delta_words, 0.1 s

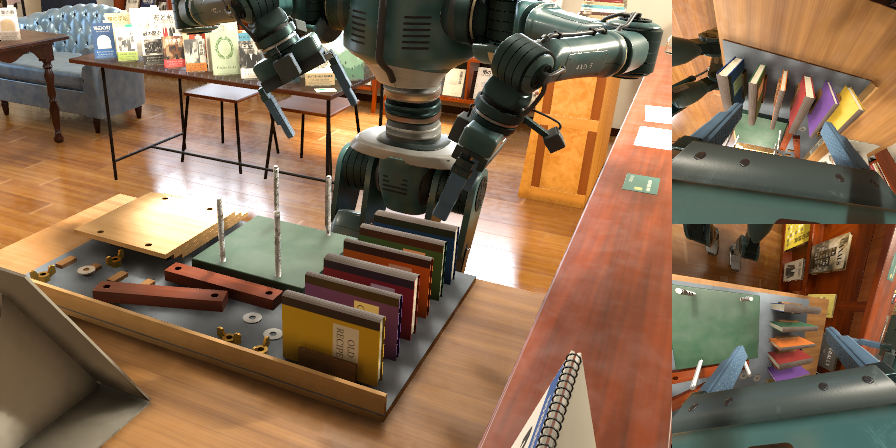R -22 314 1124, 49 87 -4, 86 -50 -9, 110. L 179 374 924, -30 94 15, -44 1 -90, 110. Base. Camera 603, 1 42 91, 100 -2 0

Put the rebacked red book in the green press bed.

R right 0 L right 0 B526472499
